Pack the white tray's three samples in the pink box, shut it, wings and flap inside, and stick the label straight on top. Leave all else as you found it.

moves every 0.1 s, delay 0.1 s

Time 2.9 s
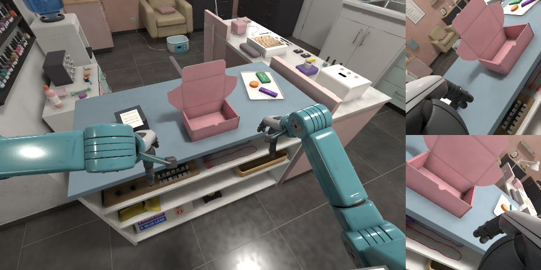C548 R554623351500600500490500599096t515488623i521606624m504606625e583604267 L465605318500600500510500401096t515512623i521394624m504394625e395561282

hold
B502498501
B507493504
B514487507
B521480511
B527474515
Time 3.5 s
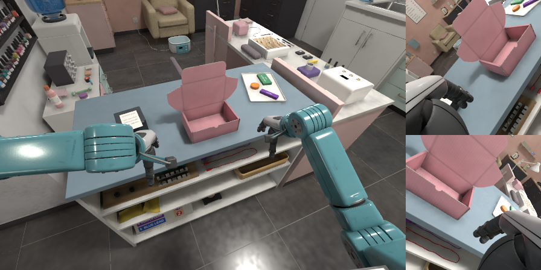C548 R554623351500600500490500599096t515488623i521606624m504606625e583604266 L465605318500600500510500401096t515512623i521394624m504394625e395561282

B533468518
B538464520
B542460523
B546457525
B548454526
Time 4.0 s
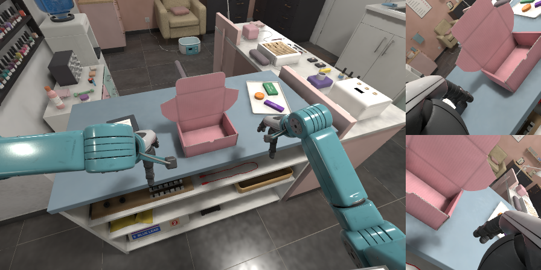C548 R554623351500600500490500599096t515488623i521606624m504606625e581604263 L465605318500600500510500401096t515512623i521394624m504394625e393561280

B549453526
B550453526
B550454526
B548456526
B545458524
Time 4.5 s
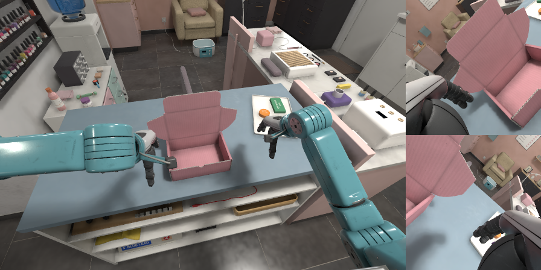C548 R554623351500600500490500599096t515488623i521606624m504606625e581604263 L465605317500600500510500401096t515512623i521394624m504394625e393561280

B541461522
B536465520
B531470517
B526476514
B519482511
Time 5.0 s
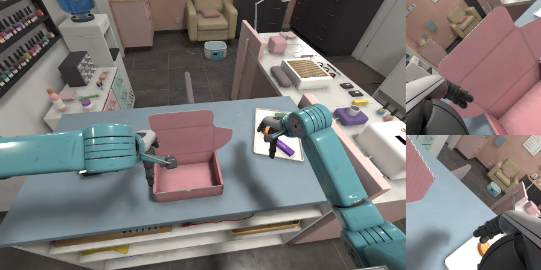C548 R553623351500600500490500599096t515488623i521606624m504606625e582604265 L465605317500600500510500401096t515512623i521394624m504394625e394561281

B512488507
B506494503
hold
hold
hold
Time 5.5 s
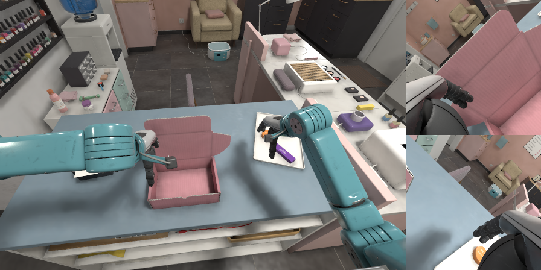C548 R554623351500600500490500599096t515488623i521606624m504606625e583604267 L465605318500600500510500401096t515512623i521394624m504394625e395561282

hold
hold
R500502500 L500502500e501512497
R500507500e501507500 L500507500e506538491
R500514500e502514501 L500514500e512561486
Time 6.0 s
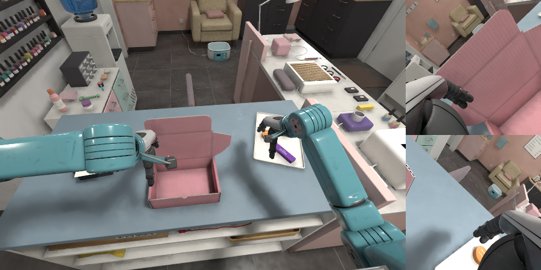C548 R554623351500600500490500599096t515488623i521606624m504606625e583604267 L465605318500600500510500401096t515512623i521394624m504394625e395562281

R500517500e502517502 L500517500e516568484
R500513500e502513502 L500513500e520561483
R500504500 Le520544484
L499501499
hold
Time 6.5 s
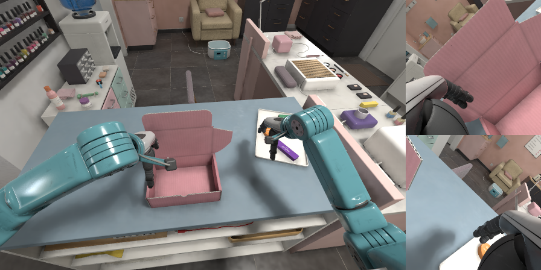C548 R554623350500600500490500599096t515488623i521606624m504606625e584604266 L465604316500600499510499400096t515512623i521394624m504394625e403585272

hold
hold
R504498504501505501500t500501500i500499500m500499500 L497498500501502500500t500499500i500501500m500501500
R509494509502512502500t500505501i500495501m500495500 L492496499501504500500t500494501i500506501m500507500
R517489517503521503500i500494501 L485493499502507500500t500489501i500511501m500512500
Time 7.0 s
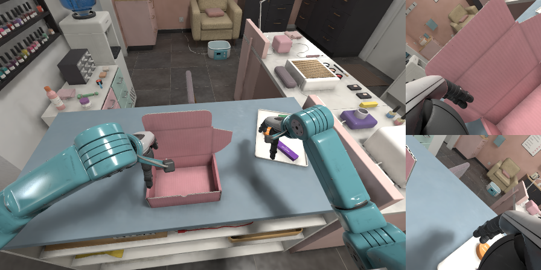C548 R555622351499600501495499600096t515489623i521604625m504606625e584604266 L464604316500600501508501400096t515511623i521396625m504394625e403586271

R523485524504529504500t500507501i500494501m500495500 L479491499504510500500t500485501i500514501m500512500
R526482528504534504500i500496500m500495500 L472487499505514501500t500491500i500508500m500506500
R528481529505537504500i500499500m500499500 L467485498506517501500t500495500i500502500m500501500
R529480530505538505500t500508501i500496501m500498500 L464483498506519500500i500501500m500502500
R529480530505538505500t499500500i500499500m500498500 L463483497506519500500t500496500m500501500
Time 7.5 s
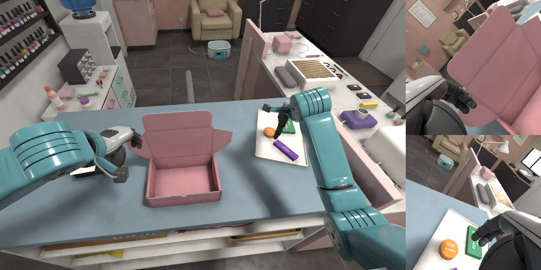C548 R567614364494599510549494587086t515497625i521597625m504599625e576602274 L451598316500600509485509402074t516496624i521409626m504406625e387580261

R529480530505538504500t500499500i500500499 L462483497506519501500t500490500i500505500m500503500
R528481530506538504500i500502499e486474534 L463483497506519501500t500499500i500502500m500504500
R528481530506538504500e495467535 L463483498506519500500t500497500i500503500m500503500
R529480530505537504500e495459537 L465483498506518500500t500504500i500499500m500502500
R529480529505536504500e491453537 L470485499506515500500
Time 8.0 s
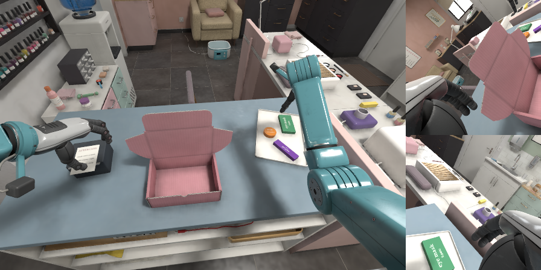C548 R582604380496597522593495536085t515497625i521597625m504597625e569590291 L432589315503598519452518414064t515491624i521413626m504411625e367559238

R525482526505533504500e489447534 L475488499505512500500i500499500
R519487520504526503500 L482492499503509500500
R512491514503517502500 L488494499502506500500
R506496507502508500500 L494498500t500501500
R502498502501503500500 L498499500500501500500
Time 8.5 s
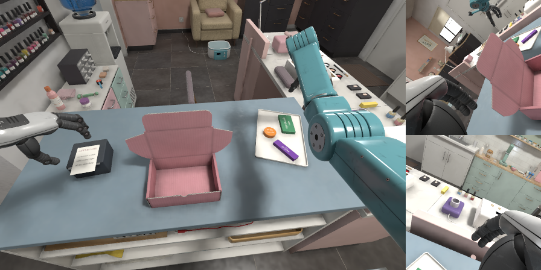C548 R592597391502596529600500491085t515497625i521597625m504597625e564566307 L422584314507597525438524425067t515494624i521412626m504411625e363543225

R500500500
L500500500
hold
R500502500 L500502500
R500507500e499509501 L500507501e500506501
R500514500e498518501 L500514501e500512501
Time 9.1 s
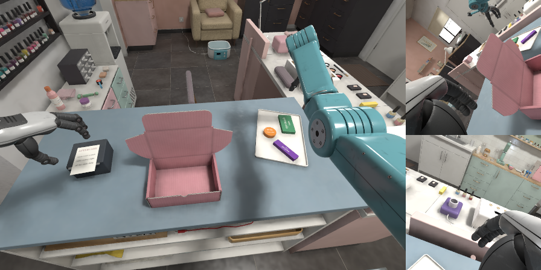C548 R593597391503596529599500490085t515497625i521597625m504597625e564564307 L421584314507597525438523425068t515494624i521412626m504411625e363542225

R500521501e498526502 L500520501e500516501
R500525501e499529502 L500525500e499518501
R500527500e499531501 L500526500e499518501
R500525500e498529501 L500526500e499516501
R499522500e498527502 L500521500e500514501
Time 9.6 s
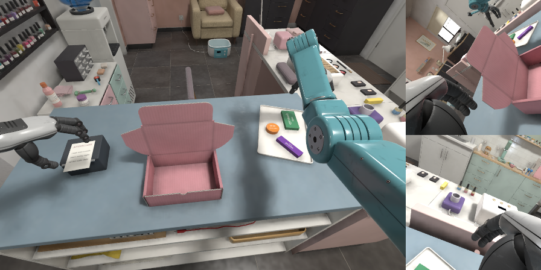C548 R593599389502596529599501490085t515497625i521597625m504597625e564568306 L422586312507597524438523425068t515494624i521412626m504411625e363541223

R499519500499500500500e499526502 L500519500e500513501
R500521500e499528503 L500520500e500514501
R500522501e499530502 L500523500499500500500e500514502
R500524501e498532502 L500523501e500513502
R500523500e498532502 L500523500e500512502
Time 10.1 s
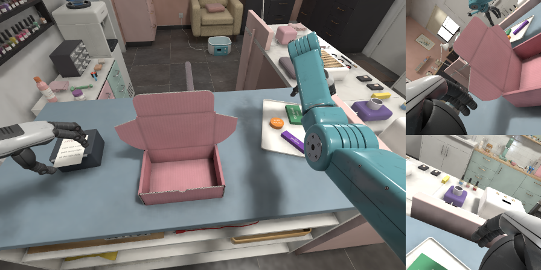C548 R593599386502596528599500490085t515497625i521597625m504597625e563571303 L422586309507597524438523425068t515494624i521412626m504411625e364537220

R500524499e498532502 L500523500e500511501
R500522500e498531502 L500522499e501510501
R500521500e497531503 L501522499e501509501
R500517500e496530503 L500518500e502507501
R500512500501500500500e496525503 L500512500e502504500
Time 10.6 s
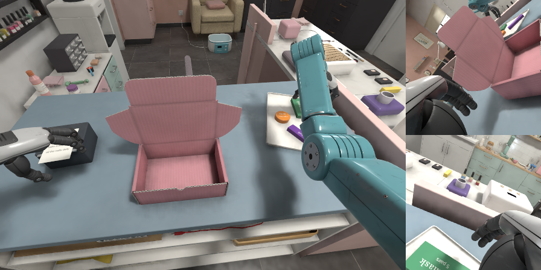C548 R594598381503596528599500490085t515497625i521597625m504597625e563575300 L422585304507597524438523425068t515495624i521412626m504411625e364530217

R500504500e496513502 L500505499
Re497503500
hold
hold
hold
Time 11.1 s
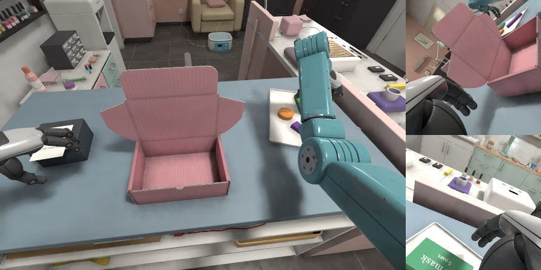C548 R594596379502595530600500490085t515497625i521597625m504597625e561576299 L423583302507597524438523425068t515495624i521412626m504411625e365525215

hold
R502508503497500500500t500503500i500494500m500496500 L500500500501500500500
R503517508494500500500t500509500i500489500m500490500
R504526511493500500500t500510499i500487500m500488500
R503529511493500500500t500510499i500487500m500488500
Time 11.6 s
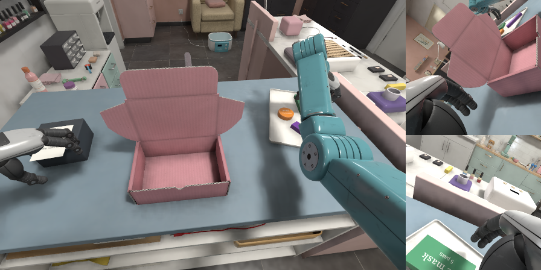C548 R594600381503597525600500490076t515501625i521591625m504593625e562574301 L423583302507597525438524425068t515495624i521412626m504411625e365525215

R502525506t500510500i500487500m500488500
R501517502498500501500t500511500i500493500m500488500
R500510500t500510500i500499500m500501500
Rt500505500i500497500m500501500
R499504500500500500500t500507499i500493499m500500499
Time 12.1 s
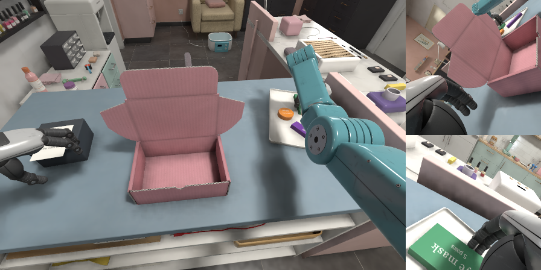C548 R595609384502598519599500490052t515512625i521579625m504578626e563567304 L423583302507597525438524425068t515495624i521412626m504411625e365525215

Rt500508499i500491499m500496499
Rt500510499i500490499m500495499
R500502500t500512499i499490499
Rt500513499i499489499
Rt501514499
Rt501515498i500488498m500496499
R499500498t501517498
R499495496
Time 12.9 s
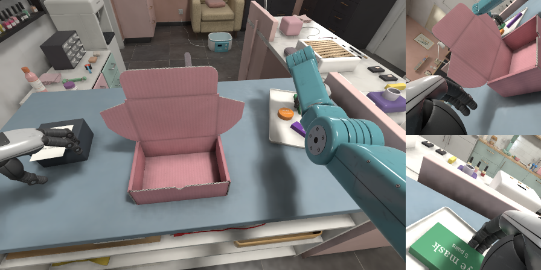C548 R595610384502598519599500490051t515512624i521578625m504578625e563567304 L423583302507597525438524425068t515495624i521412626m504411625e365525215

R497489489
R494484478
R491486470
R492489472
R495494481
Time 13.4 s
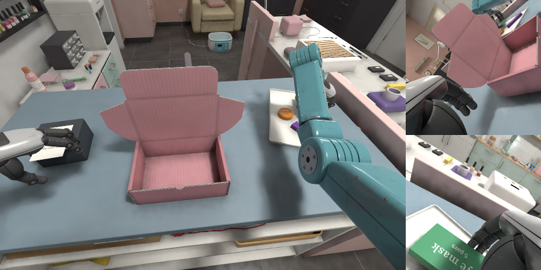C548 R593604375502598519600500490051t515512624i521578625m504578625e561578298 L423583302507597525438524425068t515495624i521412626m504411625e365525215

R497498491
hold
hold
hold
R500497500 L500498500
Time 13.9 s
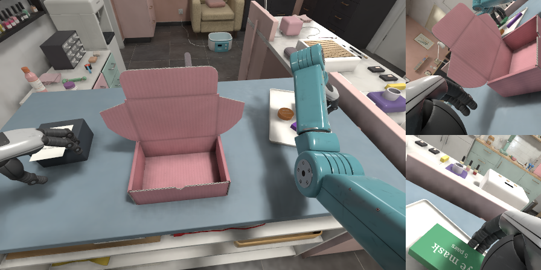C548 R592603370502598519599500490051t515512624i521578625m504578625e560583296 L423583302507597525438524425068t515495624i521412626m504411625e365525215

R500491500e498491499 L500493500e500496499
R501483500e495480498 L500485499e499491498
R500476500501500500500e495472497 L500478499e499487497
R500473499e496470498 L500473499e499486497
R500474500e497471498 L500474500e499487497
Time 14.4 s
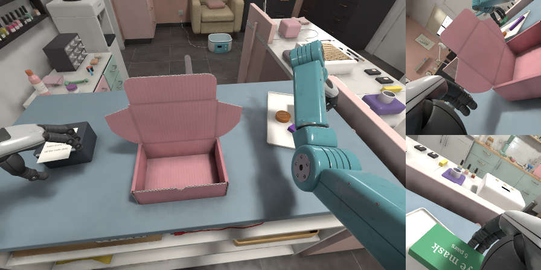C548 R591601373502598519599500490051t515512624i521578625m504578625e559582298 L422582304507597525438524425068t515495624i521412626m504411625e365528217

R500478500e498472498 L500477500e499489498
R500478500e498472498 L500478500e499490498
R500478500e498472498 L500478500e499490499
R500480500e499473498 L500480500e499490499
R500481500e500473497 L500481501e499490499
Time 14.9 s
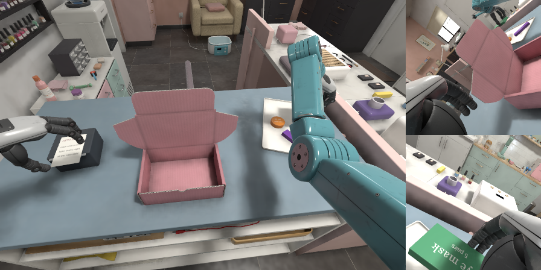C548 R591600377502598519599500490051t515512624i521578625m504578625e557578301 L422581308507597525438524425068t515495624i521412626m504411625e364533219

R500479500e500472498 L500479501e500490499
R500479500e500472498 L499479500e500490499
R500483500e500473498 L499483500e500491500
R500490500e500479498 L500489501e500493501
R500497500
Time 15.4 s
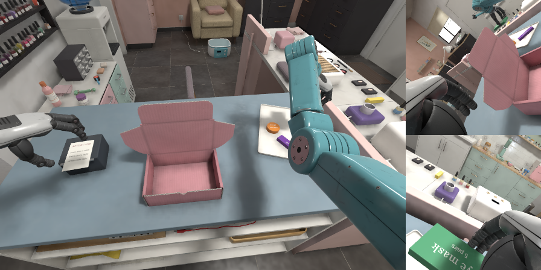C548 R591602380502598519599500490051t515512624i521578625m504578625e556575303 L422583312507597525438524425068t515495624i521412626m504411625e363540223

hold
Rt503517498
hold
hold
R494501495499496500500
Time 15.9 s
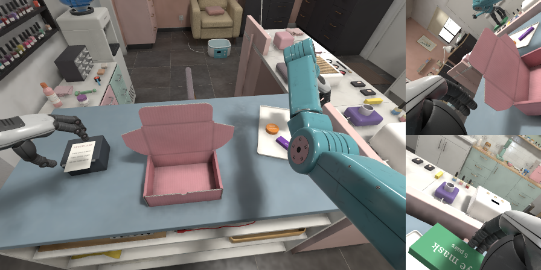C548 R591603381502598519599500490051t516512624i521578625m504578625e556574303 L422584312507597525438524425068t515495624i521412626m504411625e363540223

R487503487499491500500
R476506476500484500500
R468507467500478500500e494548464
R461509461500474500500e497548458
R459510459500472500500e503543456
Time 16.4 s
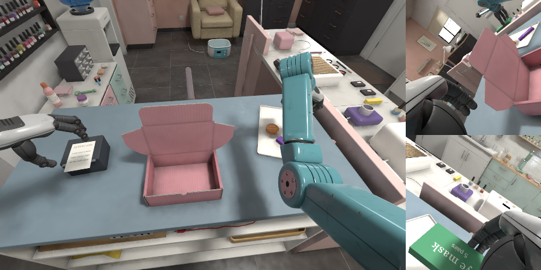C548 R580606370497598519599500516051t516512624i521578625m504578625e553589293 L422584312507597525438524425068t515495624i521412626m504411625e363540223

R457511458499471500500t500517498i499488498m500496500e507536455
R457511458499471500500e506530456 L500500500
R457511458499471500500e502525457
R457511458499471501500e501521457
R456510459499471501500e508517460
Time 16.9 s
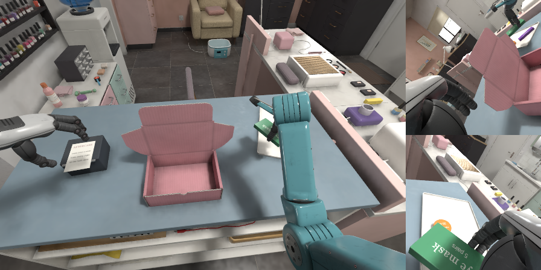C548 R557611348489598515578499563051t515512624i521578625m504578625e555607269 L422584312507597525438524425068t515495624i521412626m504411625e363540223

R456510460500471501500e525512468
R454509464499472500500e536506480
R451508470499474500500e536499494
R446506480499477501500e524495509
R443504488499479501500e509494519
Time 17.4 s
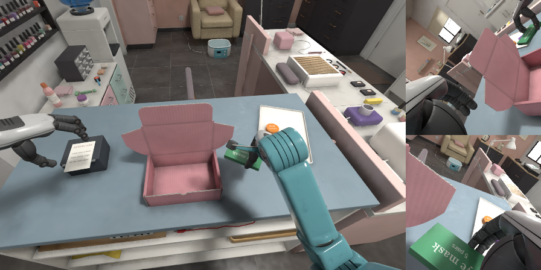C548 R532616329484598508539499592051t515512624i521578625m504578625e566612256 L422584312507597525438524425068t515495624i521412626m504411625e363540223

R440502493499480501500e498491526
R439502495499481500500e494488531
R439502496499482500500e490486534
R439502497500482501500e485486533
R442503497500484501500e477489524
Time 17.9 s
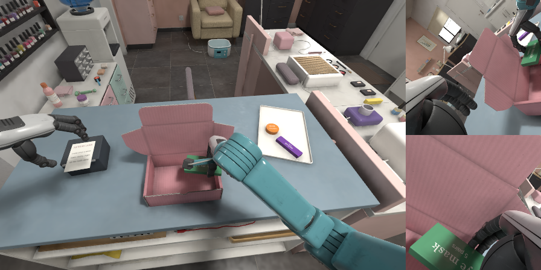C548 R501617325482598501506500600051t515512624i521578625m504578625e566607269 L422584312507597525438524425068t515495624i521412626m504411625e363540223

R447503497500488501500e471492514
R459503498500492501500
R473503499
R488503500500499500500
hold
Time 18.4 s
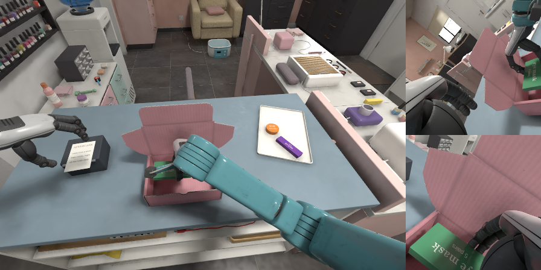C548 R480619323482598498489500599051t515512624i521578625m504578625e554604276 L422584312507597525438524425068t515495624i521412626m504411625e363540223

hold
hold
R500510500
R500521500
R500534500
R500541501
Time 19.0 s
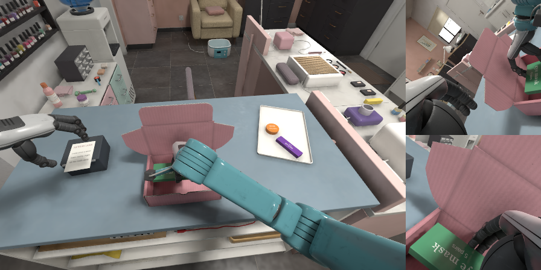C548 R480623323482598498489500599051t515512624i521578625m504578625e554605274 L422584312507597525438524425068t515495624i521412626m504411625e363540223

R500539500500499501500
R501530500
R501519500
R500510500
hold
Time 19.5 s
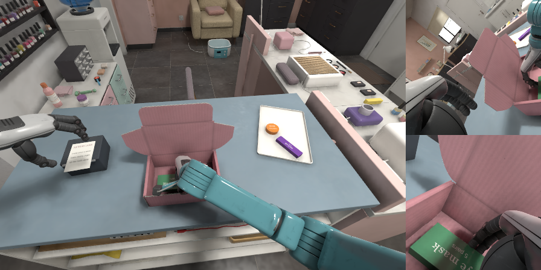C548 R480640323481598498488500599051t515512624i521578625m504578625e557608269 L422584312507597525438524425068t515495624i521412626m504411625e363540223

R500501500
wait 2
Rt501508500i500494500m500498500
R500500500t499500500i500499500m500499500
R500499500t500499500i500501500m500501500
R500498500t500499500i500502500m500502500e500499504
R500494500t500499500i500502500m500503500e500498505
R500487500t500498500i500503500m500503500e499497505
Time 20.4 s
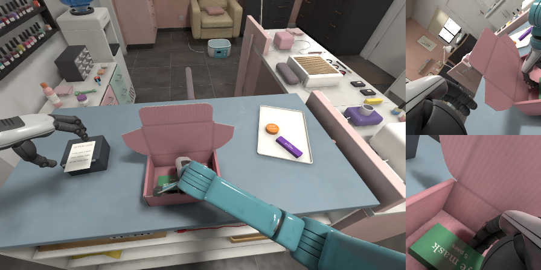C548 R480640323481598498488500599055t515510624i521580625m504579626e557608269 L422584312507597525438524425068t515495624i521412626m504411625e363540223

R500474499t500493500i500509500m500509500e496496507
R502462498t500488500i500514500m500514500e495495510
R510458499500500499500i500512500m500512500e500494511
R520462500e508494511
R536473503e524496506
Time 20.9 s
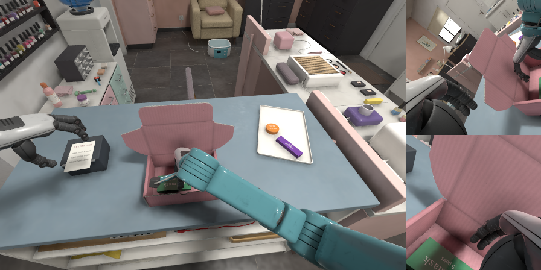C548 R481626322481598498488500599079t515499624i521593626m504593626e557606273 L422584312507597525438524425068t515495624i521412626m504411625e363540223

R550485505e539498499
R559494506e548497493
R561497507500500499500e552495490
R562497507e553491488
R562497508e552487485
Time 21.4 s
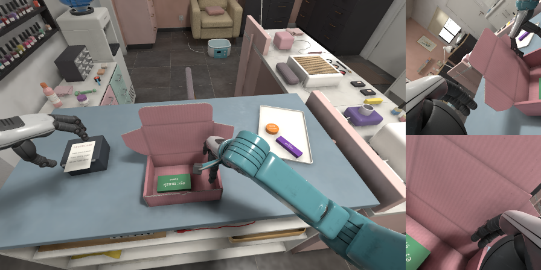C548 R507618325482598498488500599083t515497624i521595626m504595626e577604272 L422584312507597525438524425068t515495624i521412626m504411625e363540223

R560499510500500499500e549484484
R557500515500500498500e543481487
R550502525500500497500
R543504536500501497500
R537507546500501496500
